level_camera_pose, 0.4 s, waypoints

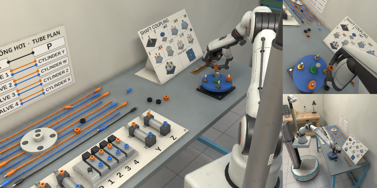R 345 792 1380, 0 100 0, -91 0 41, 8, tips 25 45 154, 25 84 156, 9 64 89, -14 60 79, -31 60 72. Base. Camera 880, -2 56 83, 100 4 0
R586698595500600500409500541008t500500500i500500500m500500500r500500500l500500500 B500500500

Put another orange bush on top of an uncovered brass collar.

R586701595500600500409500541000t501507498i501494497l501500500
